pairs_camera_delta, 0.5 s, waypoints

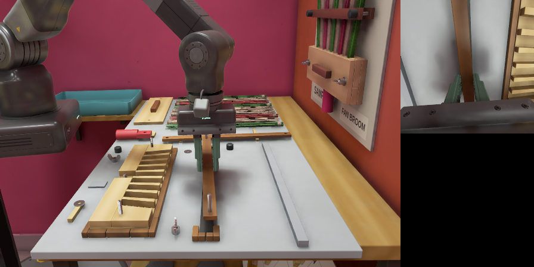R 15 63 681, 4 94 34, -100 3 2, 21. Base. Camera 349, -4 -94 -34

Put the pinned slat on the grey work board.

position x=-1 y=+6 z=-5 rotation rx=-0.2 ry=+1.8 rz=+0.5 grip=-21 | base forward=+0 left=+0 turn_left=+0.0
